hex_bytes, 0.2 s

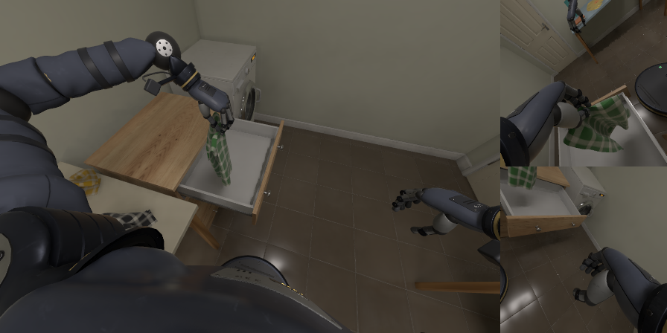R 389 411 132, 0 100 0, -22 0 98, 40, tips 14 19 124, 21 74 125, 4 75 125, -12 75 122, -28 77 109. L -98 355 394, 0 100 0, -97 0 23, 0, tips 18 -47 122, 26 -60 126, 4 -59 126, -13 -53 122, -28 -55 110. Base. Head 18 55. Camera 1446, 0 82 57, 100 0 0

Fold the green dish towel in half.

8017F678580080080094E8008008008008008008008008008008008008008008007FC80078A800800800FFF800800800800800800800800800800800800800800800800800800800800
